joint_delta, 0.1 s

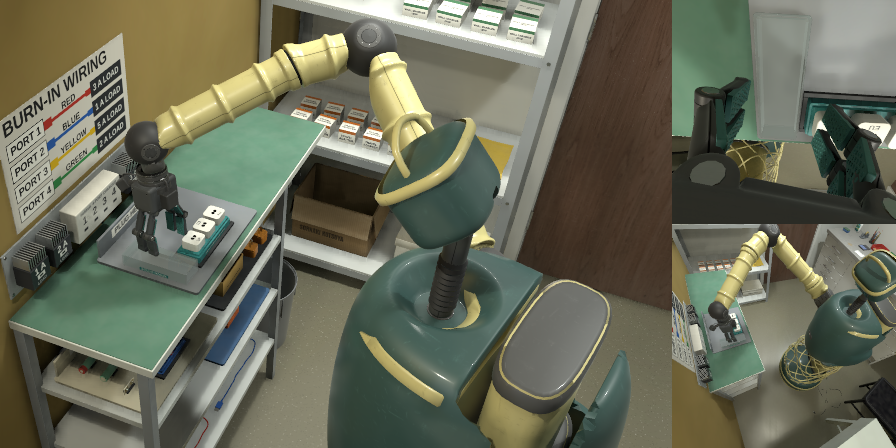R joints 128 24 51 100 -51 -70 54, 709 -48 94, -12 0 -99, 2 -100 0, 76. Torso joints 517. Base. Camera -232 854 1203, 39 -67 -63, -82 -56 9

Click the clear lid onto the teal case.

R507502507525459526452500 T499
